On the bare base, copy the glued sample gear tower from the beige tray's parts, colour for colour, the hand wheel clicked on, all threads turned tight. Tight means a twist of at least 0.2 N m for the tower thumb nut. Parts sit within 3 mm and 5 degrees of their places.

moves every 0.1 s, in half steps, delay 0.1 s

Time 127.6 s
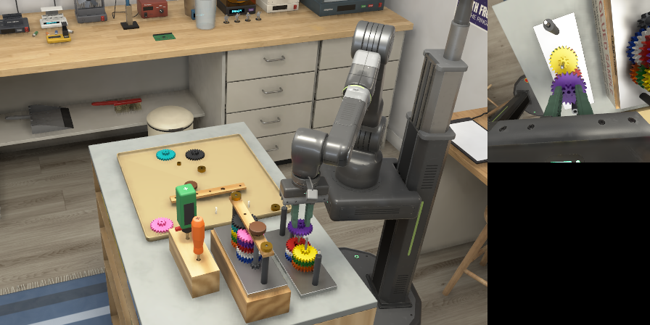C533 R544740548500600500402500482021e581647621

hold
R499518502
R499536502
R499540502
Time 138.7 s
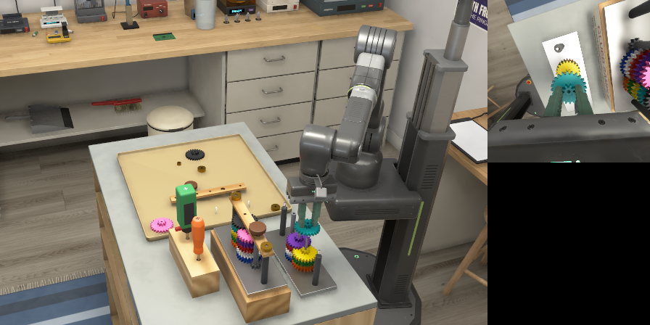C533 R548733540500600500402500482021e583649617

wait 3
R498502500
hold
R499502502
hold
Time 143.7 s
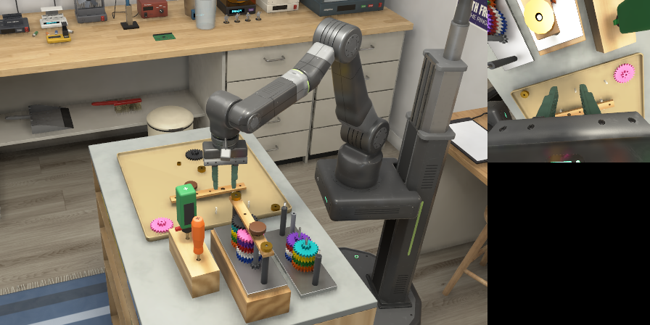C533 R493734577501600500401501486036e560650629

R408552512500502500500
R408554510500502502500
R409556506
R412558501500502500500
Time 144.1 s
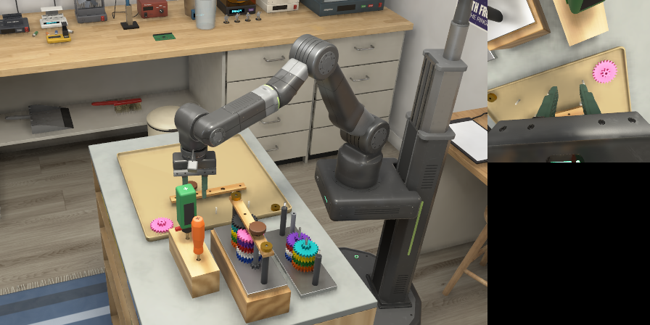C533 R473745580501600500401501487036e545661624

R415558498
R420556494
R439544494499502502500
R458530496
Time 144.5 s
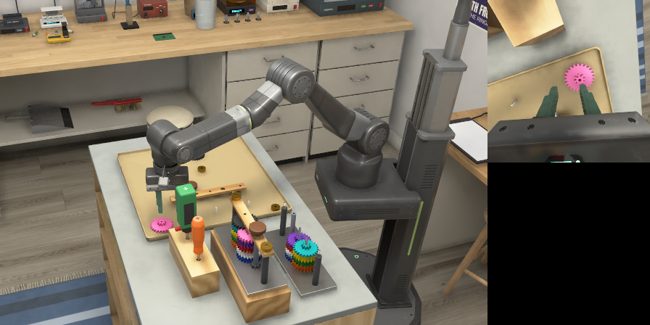C533 R456757579501600500401501488036e531676619

R477514497
hold
R494502499
hold
hold
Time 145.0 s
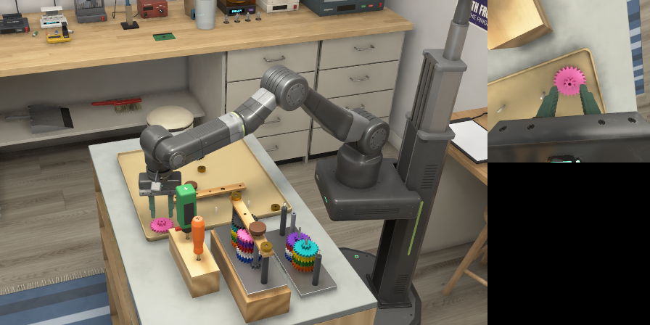C533 R453760579500600500401500489036e527681618

R495504497500506500500
R495506497500512500500
R495508495500518500500
R493512496500524500500
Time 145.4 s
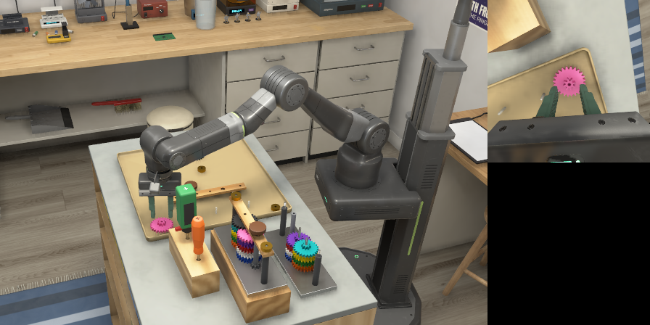C533 R452760579500600500400500493036e527681617

R493514496500522500500
R495516497500516500500
R496520499
R496522499
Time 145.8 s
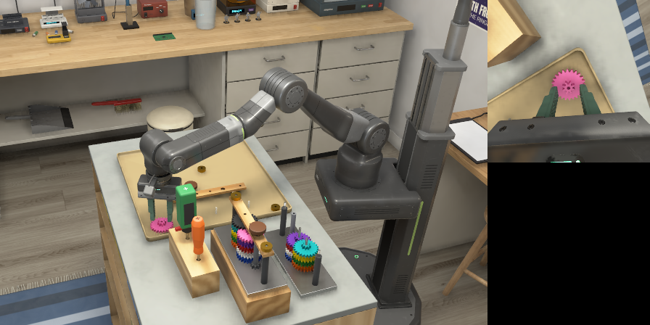C533 R452763578500600500400500509036e527682617

R494514499500500498500
R496506499
hold
hold
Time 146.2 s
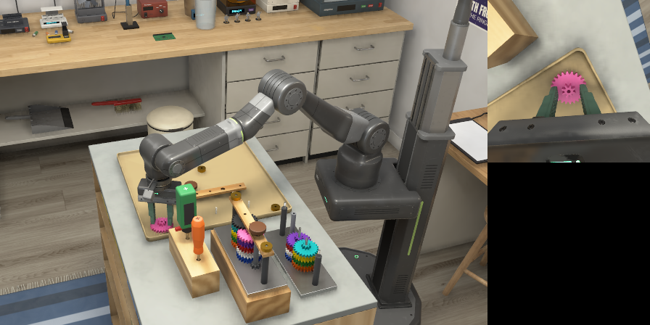C533 R452766578500600500400500509036e526684616

hold
hold
R493502498
R491502498
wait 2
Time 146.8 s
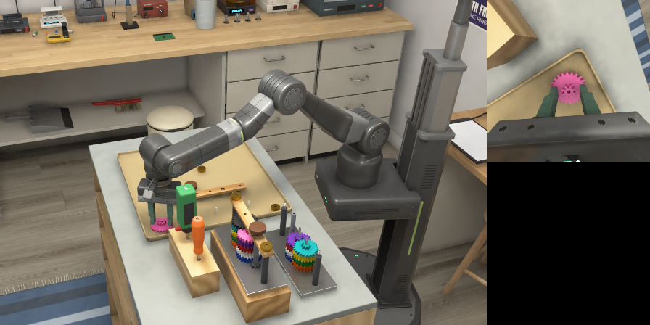C533 R452766578500600500400500509036e526684616

hold
R496502499500500500464
hold
hold
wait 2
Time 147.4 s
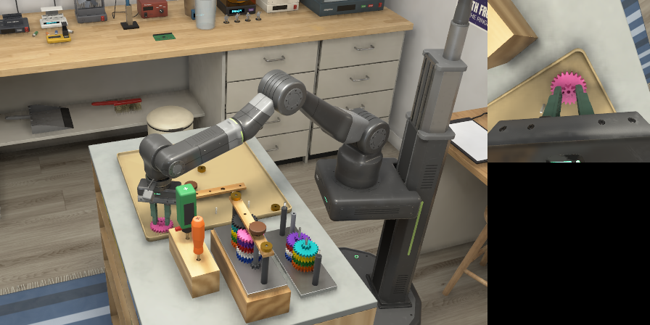C533 R452766578500600500400500509022e526684616

hold
R496490499
R498470499
R515450503500498500500
R543438506500494500500
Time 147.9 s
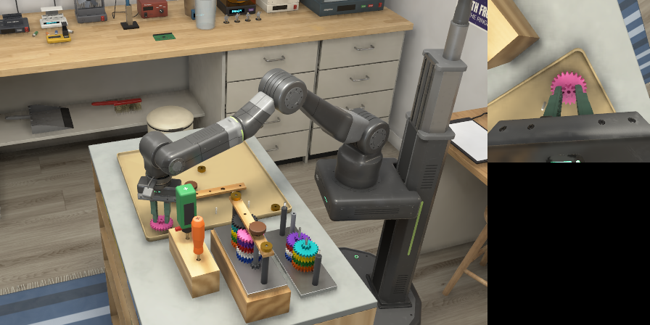C533 R452762578500600500400500509021e526683617

R566436509500492500500
R580442509501492498500
R588450506501494498500
R593456502500494498500
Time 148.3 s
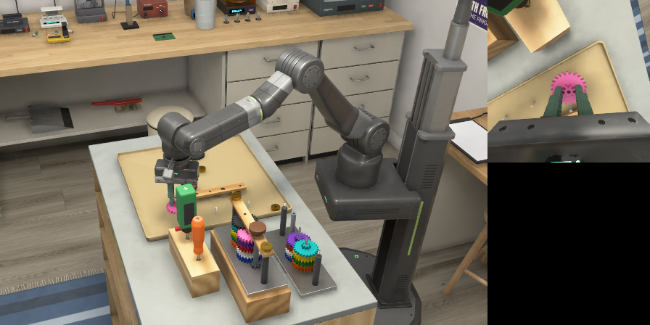C533 R466749580500600500400500504021e538667621

R597462499500492498500
R596464496500492500500
R597468491502492500500
R598472487501492498500
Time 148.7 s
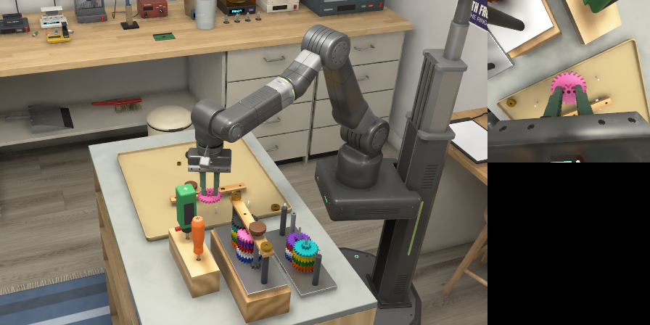C533 R488740580499600500400499499021e554653627

R598476480500494498500
R596478473500494498500
R595482467500492498500
R593486459500492498500
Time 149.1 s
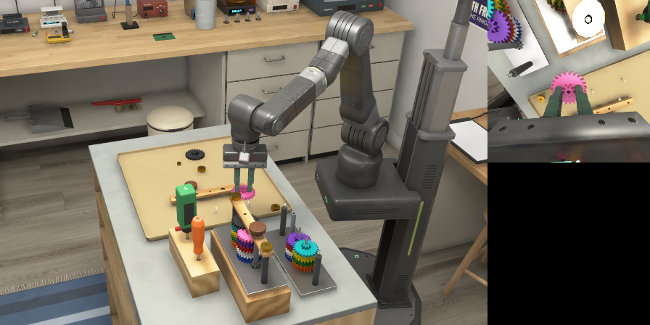C533 R510734575500600500400500493021e569645632

R589492450500492498500
R584496439500492500500
R576502430500492500500
R567508426500494498500
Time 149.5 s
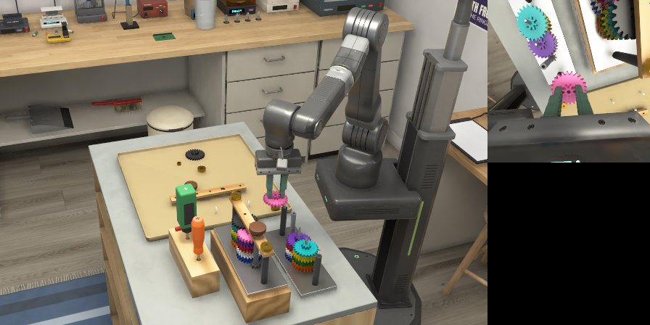C533 R531731564500600500401500487021e578643631

R550510433500494498500
R533508449
R517508469500498498500
R505504486
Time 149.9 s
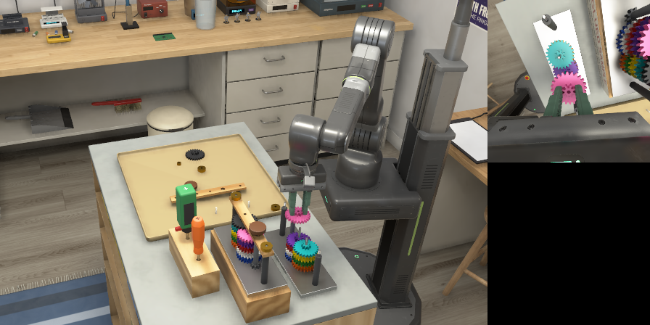C533 R543733550500600501401500483021e582646624

hold
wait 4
R499502502
hold
hold
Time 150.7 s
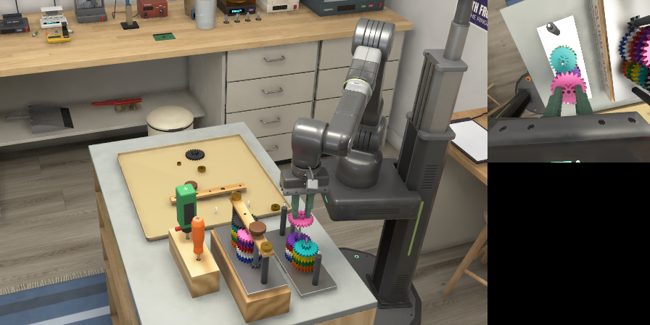C533 R544733549501600500402501483021e582646623

hold
R498516499
R498530499
R498532500
R498524500
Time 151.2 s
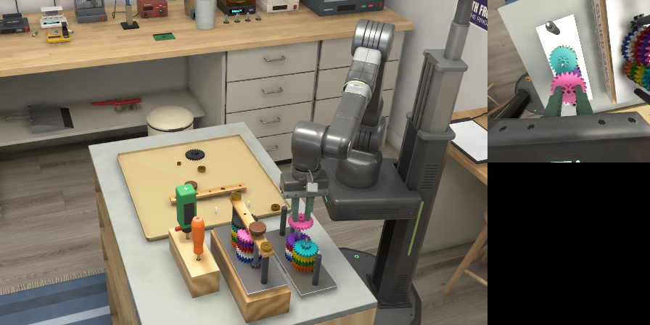C533 R544736549501600501402501483021e581647622

R498520500
R498516500
R498510500
hold
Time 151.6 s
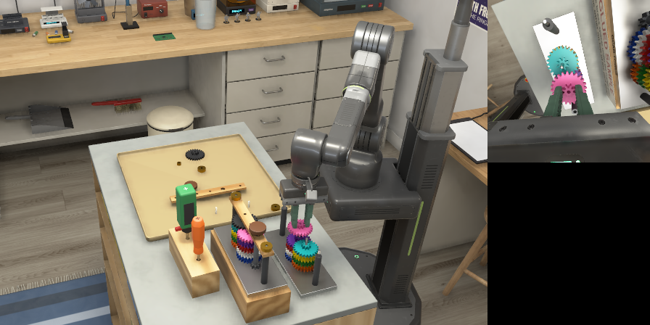C533 R544741549501600500402501483021e581647621

hold
hold
R496512501
R498522500
R498524500
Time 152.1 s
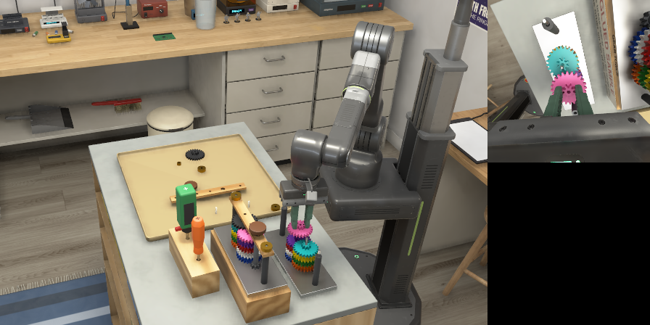C533 R544742549500600500402501483021e581648620

R498520500
R498518500
R498516500
R498510500
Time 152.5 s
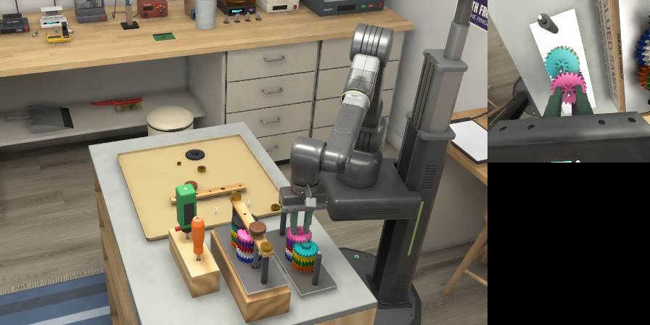C533 R544746549500600500402501483021e580649619

hold
hold
R498502500500500500515
hold
hold
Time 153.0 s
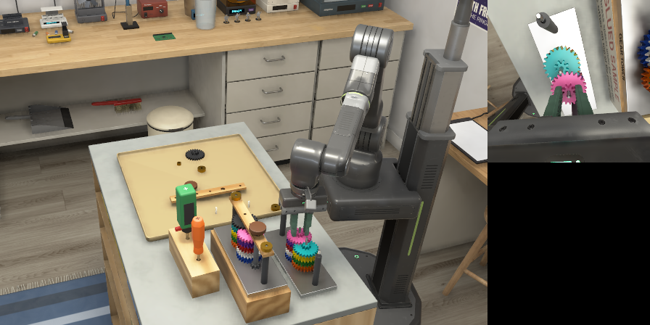C533 R544747549500600500402500483021e580649618

hold
R496490501
R496472501
R492456508500498500500
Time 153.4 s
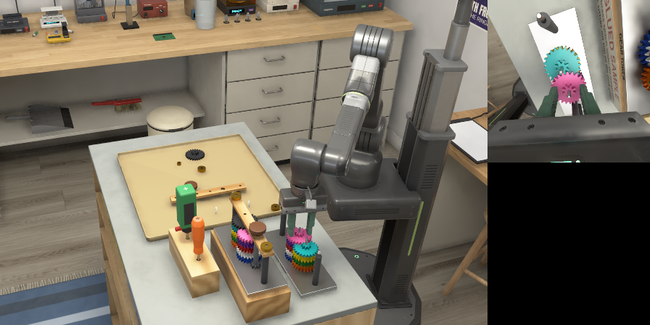C533 R544746549500600500402500483036e580649619

R483450523
R470458544500498500500
R455472568500498500500
R444488583500498500500
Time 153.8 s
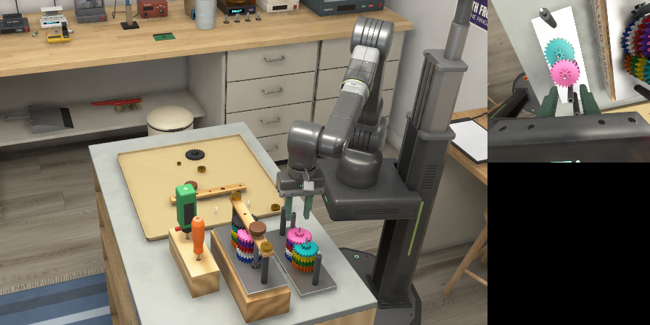C533 R541736554500600500402500481036e581645625

R441500588500496500500
R443508588
R445512587502498500500
R444516585502496500500
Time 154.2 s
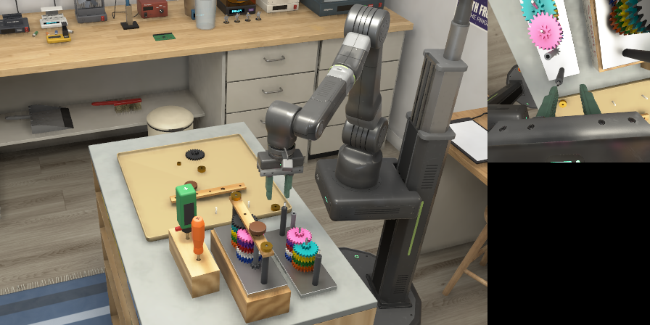C533 R529735573500600499402500479036e578641636

R442518586
R442518586500498500500
R445520587500496502500
R444520585500496502500
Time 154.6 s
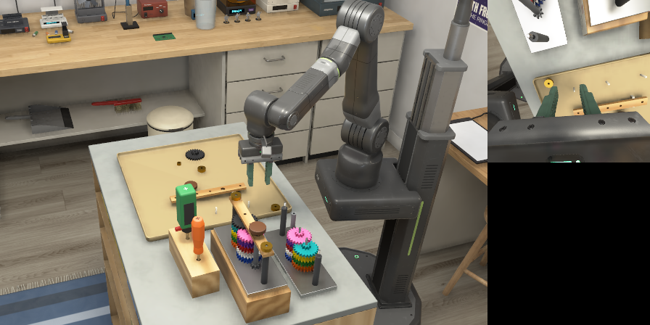C533 R517738592501600500403501477036e575640642

R444522585
R444524585502498500500
R444524585502496500500
R442524586500496500500
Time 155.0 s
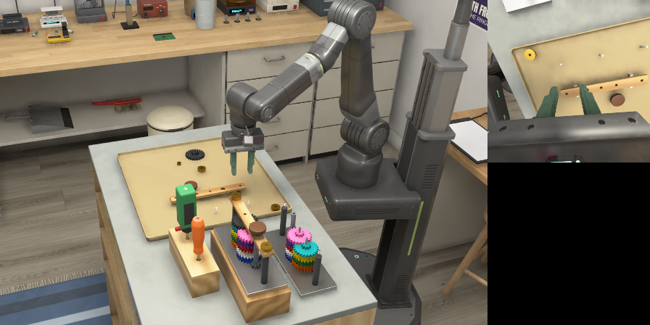C533 R505743611500600500403500475036e569640647

R442524586500496502500
R444526583
R444526583502498500500
R444526583502496500500
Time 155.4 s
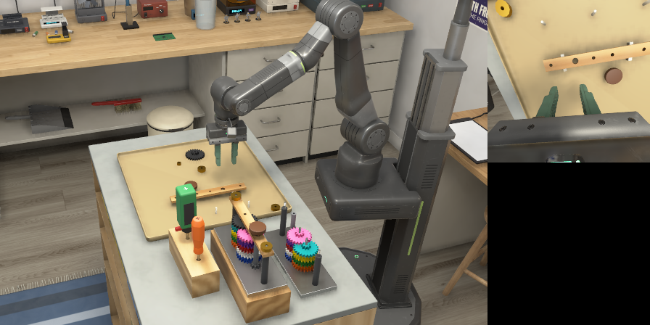C533 R493748630500600499404500472036e561642651

R444526585
R444526585500498502500
R442526586500496502500
R444526583
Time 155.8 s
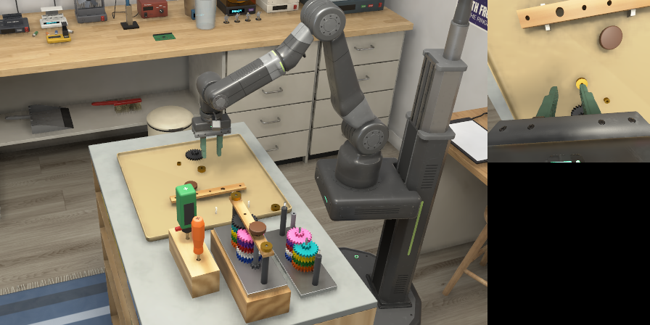C533 R481754649500600500405500470036e551646656

R447526579500498500500
R454522567500498500500
R465514550
R478508530
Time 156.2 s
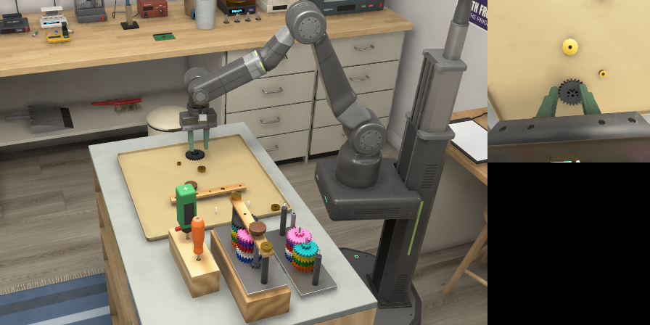C533 R470759666500600499405500467036e540651662

hold
hold
R498502499
hold
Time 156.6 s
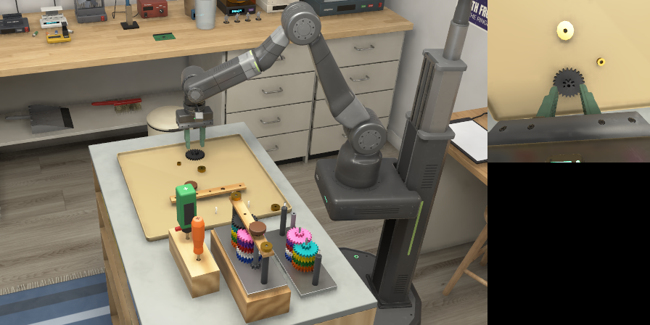C533 R468759670500600500405500467036e538652663

R496510501
R496524501
R496530499
R496528499
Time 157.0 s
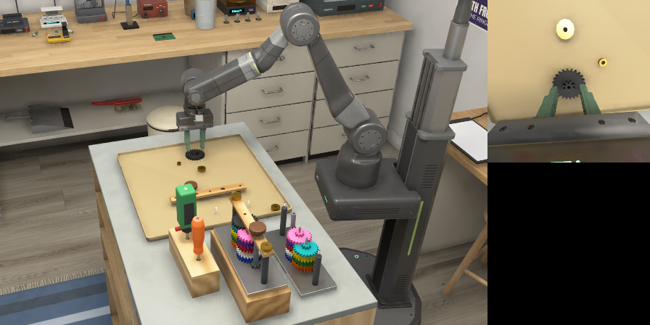C533 R468763670500600500405500467036e537653663

R496520499
hold
hold
R498502500
hold
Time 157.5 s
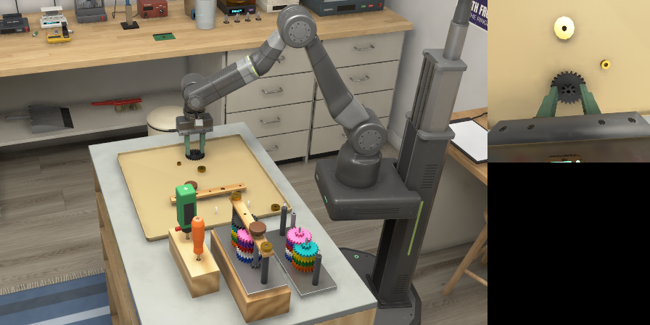C533 R468765670500600500405500467036e535654663

R496502499500498500464
R496502499
hold
hold
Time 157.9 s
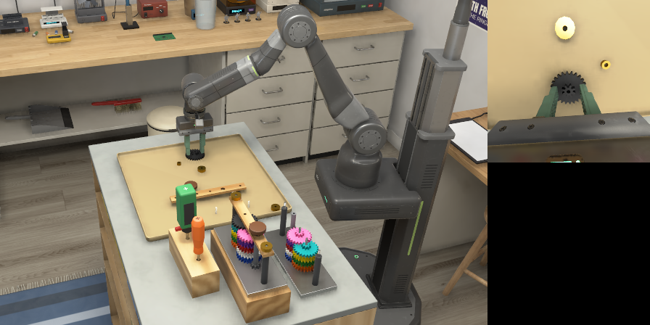C533 R468765670500600500406500467036e535654663

hold
hold
hold
hold
R498492499
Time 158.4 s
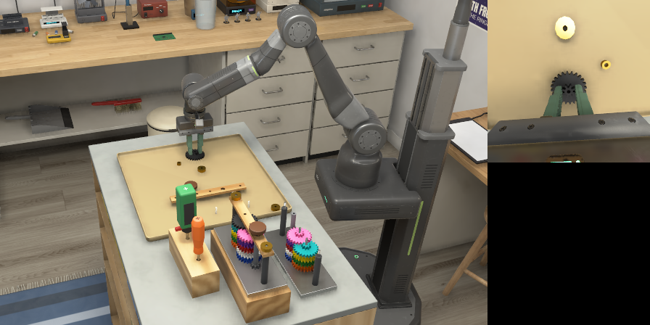C533 R468766670500600500406500467021e535654663

R499476496
R508462482500502500500
R522456456
R536456434501504498500
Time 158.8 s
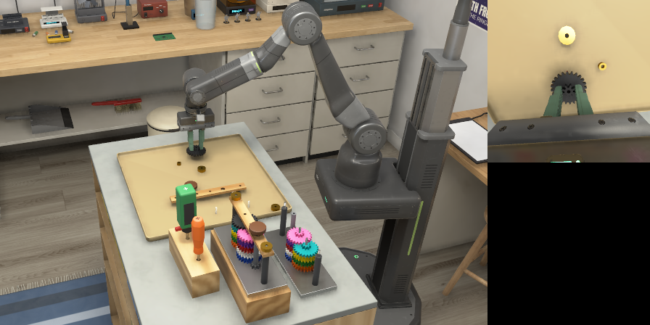C533 R470759667500600500405499468021e539652662

R545462421
R549468414500502500500
R551472412498504500500
R551474412
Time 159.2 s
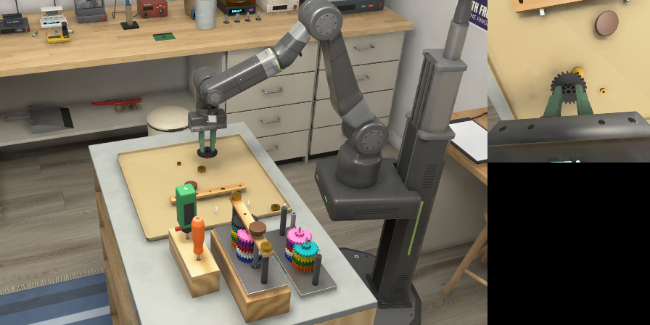C533 R481750650499600501405500470021e551646657

R548476410500502498500
R550476410500504498500
R553478411
R551478412498502499500
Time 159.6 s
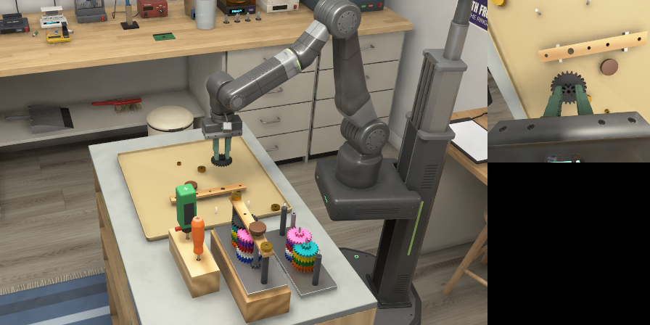C533 R493745630500600500404500472021e561642652

R550480410498502499500
R550482410500504498500
R552484409
R552484409500502500500
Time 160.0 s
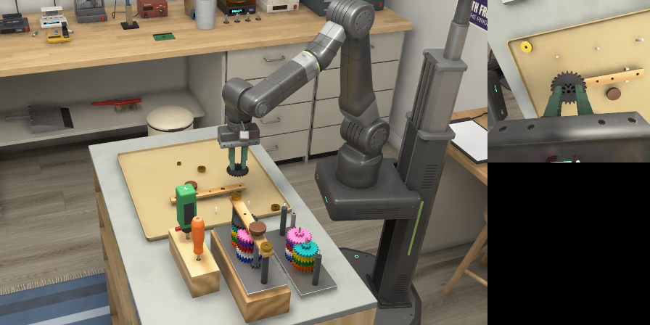C533 R505740610500600500403500474021e569640648

R550482410498504500500
R550484410
R552486409500502498500
R552486409500504498500
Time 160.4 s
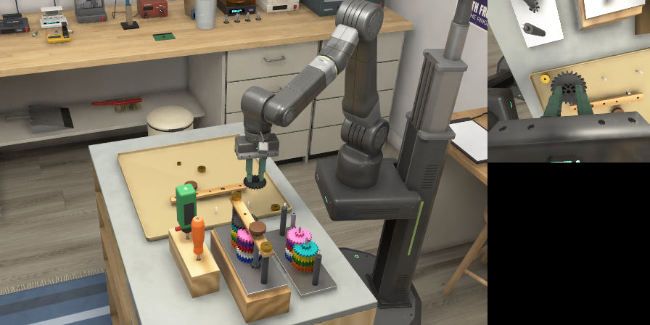C533 R517736590500600500403500476021e575640643

R552486409
R552488409498502499500
R552490409500504498500
R552492409500504500500
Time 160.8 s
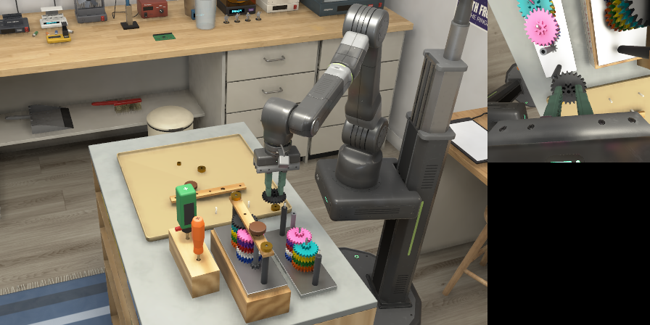C533 R530733570500600500402500479021e578642635

R554494407
R552494409498502499500
R549498414498504499500
R542506428
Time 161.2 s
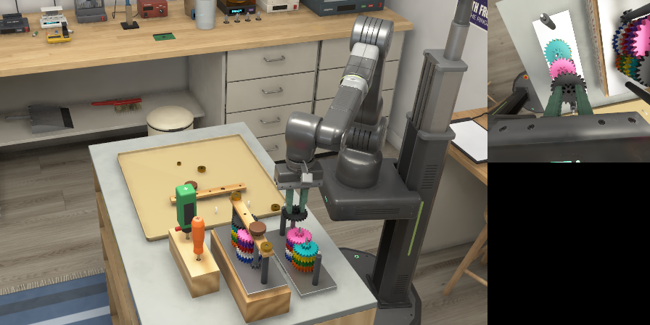C533 R542731549500600500402500481021e581645625

R529512448
R514512472
R503508489
R500502498500502500500
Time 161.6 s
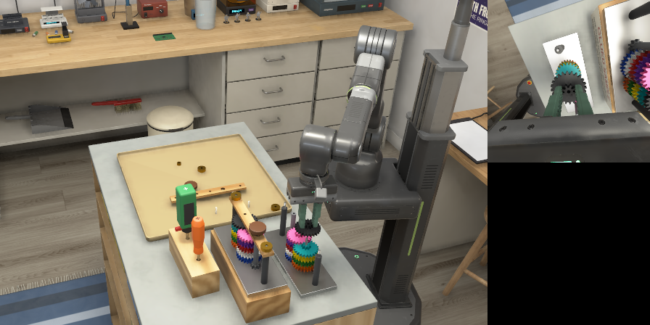C533 R548733539500600499402500482021e582649618

hold
hold
R496516501
R496530501
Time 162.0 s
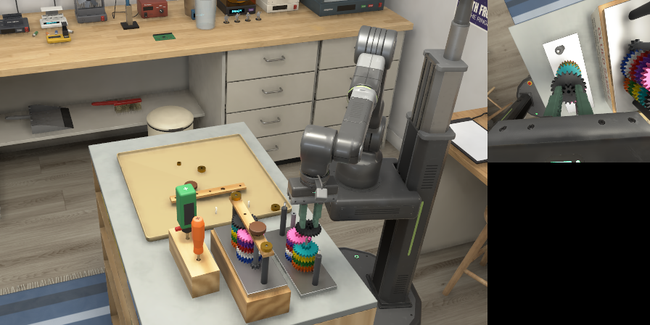C533 R548733539500600499401500483021e583649617

R496532501
R498526500
R498522500
R498516500
